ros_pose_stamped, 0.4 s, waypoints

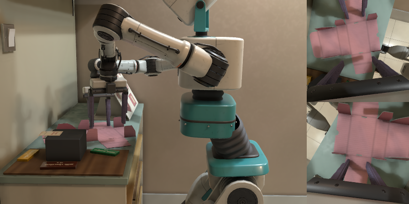R 493 -190 15, -7 15 -99, 89 46 0, 64. L 410 8 79, 5 -9 -99, -89 -46 0, 111. Base. Camera 104 1290 412, 10 -98 -19, -99 -10 1
right_pose: {position: {x: 0.4925, y: -0.1895, z: 0.0154}, orientation: {x: -0.518, y: -0.851, z: -0.043, w: 0.070}}
right_gripper: {position: 0.0645}
left_pose: {position: {x: 0.4095, y: 0.0078, z: 0.0789}, orientation: {x: 0.853, y: -0.519, z: 0.046, w: 0.026}}
left_gripper: {position: 0.1111}
base: {forward: 0.0000, left: 0.0000, turn_left: 0.000}

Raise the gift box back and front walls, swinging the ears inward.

right_pose: {position: {x: 0.4913, y: -0.1879, z: 0.0043}, orientation: {x: -0.521, y: -0.849, z: -0.046, w: 0.075}}
right_gripper: {position: 0.0636}
left_pose: {position: {x: 0.4679, y: 0.0202, z: 0.0797}, orientation: {x: 0.854, y: -0.520, z: 0.033, w: 0.020}}
left_gripper: {position: 0.0480}
